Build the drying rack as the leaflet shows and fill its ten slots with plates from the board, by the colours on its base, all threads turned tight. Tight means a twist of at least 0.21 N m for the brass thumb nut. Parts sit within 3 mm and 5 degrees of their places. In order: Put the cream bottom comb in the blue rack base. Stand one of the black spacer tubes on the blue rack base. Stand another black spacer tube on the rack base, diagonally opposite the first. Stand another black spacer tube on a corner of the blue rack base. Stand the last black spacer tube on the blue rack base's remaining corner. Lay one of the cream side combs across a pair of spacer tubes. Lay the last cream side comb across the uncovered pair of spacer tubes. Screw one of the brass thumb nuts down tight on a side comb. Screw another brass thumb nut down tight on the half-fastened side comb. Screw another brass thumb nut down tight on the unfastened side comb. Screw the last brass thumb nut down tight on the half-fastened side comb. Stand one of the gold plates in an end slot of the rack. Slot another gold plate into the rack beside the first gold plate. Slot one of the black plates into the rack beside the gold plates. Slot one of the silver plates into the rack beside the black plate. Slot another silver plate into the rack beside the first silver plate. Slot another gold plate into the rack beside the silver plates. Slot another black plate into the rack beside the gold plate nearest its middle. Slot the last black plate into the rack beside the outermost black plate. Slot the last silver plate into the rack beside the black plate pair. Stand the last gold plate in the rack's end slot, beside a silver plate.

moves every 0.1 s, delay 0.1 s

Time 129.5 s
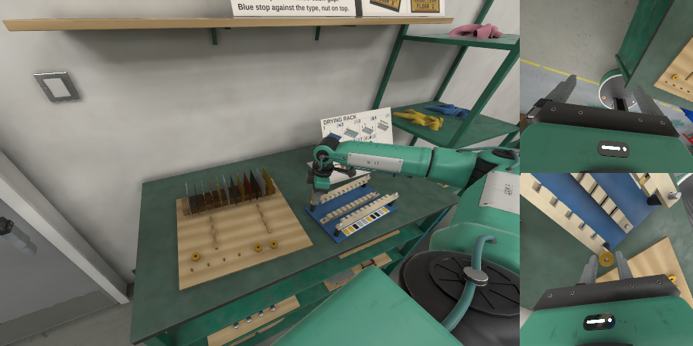C539 R554642383500600499487499401035e628568329 L374597293500600499584500554110e348553205 E468538

R500499499500477500500
R500499499500456500500
R500499499501444500500e499498503
R500499499501442501500
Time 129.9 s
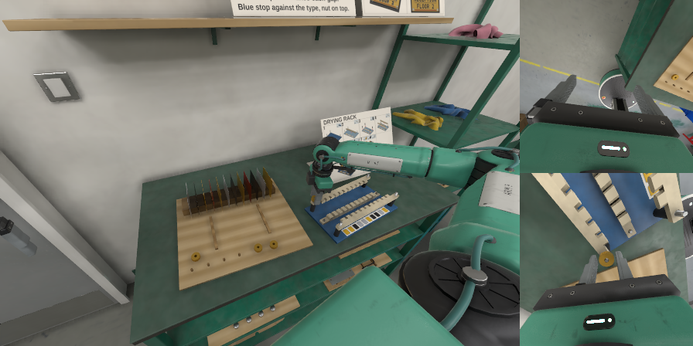C539 R554642383500600499528499404035e628568329 L374597293500600499584500554110e348553205 E468538

R500498499500442501500
R501499498500443500500
R500499499501442500500
R500499499501442500500
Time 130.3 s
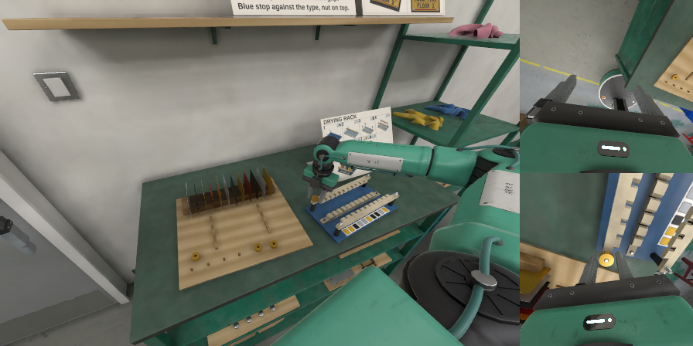C539 R554641383500600499590499456035e628567329 L374596293500600499584500554110e348553205 E468538

R500499499500442500500
R500499499500442500500
R500499499500442501500
R500499499500442501500
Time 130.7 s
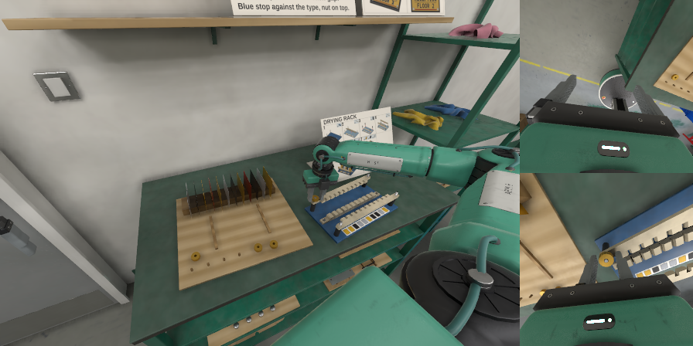C539 R554641383501600499593500537035e628568329 L374596293500600499584500554110e348553205 E468538

R500499499500442501500e499498503
R500499499500442500500
R500498499500442500500
R500499498500442500500
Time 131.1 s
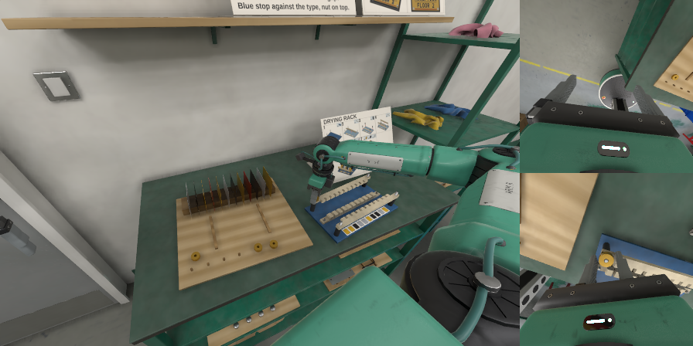C539 R554641383501600499535501594035e628567330 L374596293500600499584500554110e348553205 E468538

R500499499500442501500
R500499499500442501500
R500499499500442501500
R500499499500442500500
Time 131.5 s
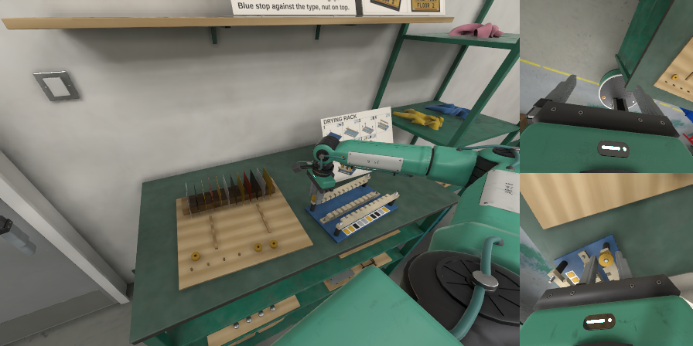C539 R554641383500600499454501589035e628567329 L374596293500600499584500554110e348553205 E468538

R500499499500442500500
R500499499500442501500e499497503
R500499499500442501500
R500498499501443501500
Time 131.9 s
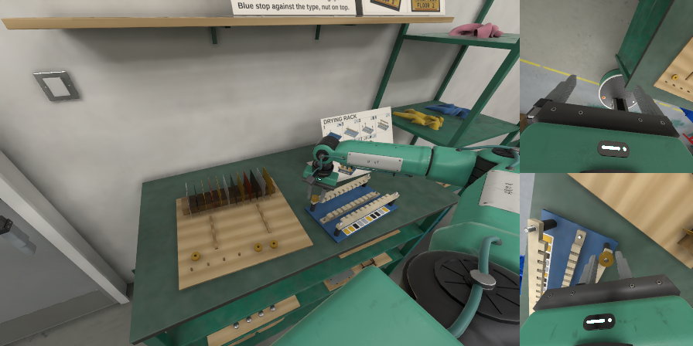C539 R554641383500600499403500526035e628566329 L374596293500600499584500554110e348553205 E468538

R500499498500442500500
R500499499500445500500
R500499499500465500500
R501499499500487500500
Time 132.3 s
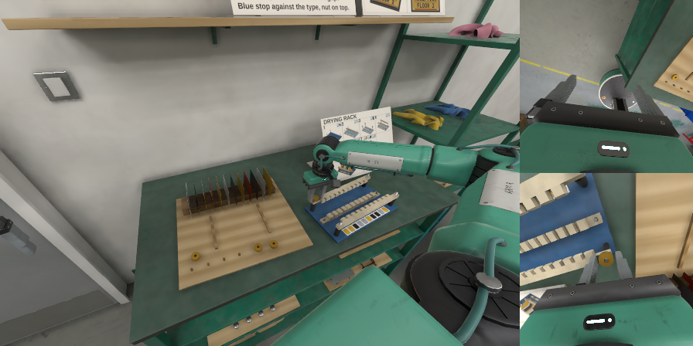C539 R554641383500600499413500450035e628567329 L374596293500600499584500554110e348553205 E468538

hold
R500499499501500500481
hold
hold
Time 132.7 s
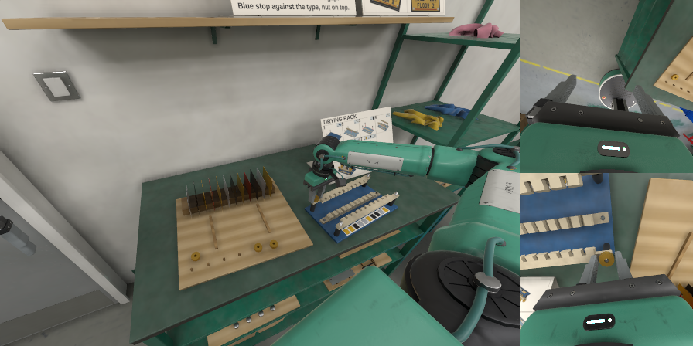C539 R554641383500600499416500446028e628567329 L374596293500600499584500554110e348553205 E468538

hold
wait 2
R500499499500522500500
R500499499500544500500
R500499499500553500500
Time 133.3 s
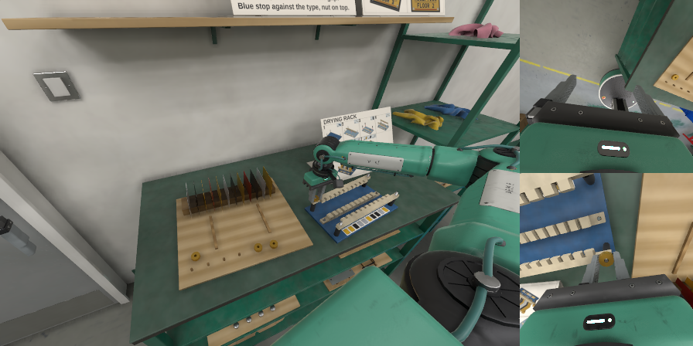C539 R554641383500600500404500473027e628567329 L374596293500600499584500554110e348553205 E468538

R500499499500554499500
R500499499499554499500
R500499499499554500500
R500499499500554500500
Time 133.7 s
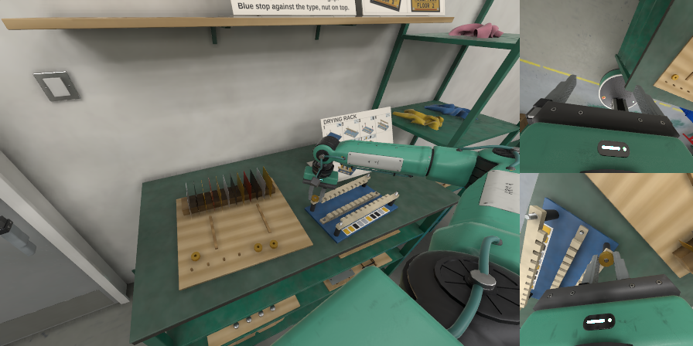C539 R554641383500600499408501540027e628567329 L374596293500600499584500554110e348553205 E468538

R500499499500555499500e499498503
R500499499500555499500
R500499499500554499500
R500499499500554499500
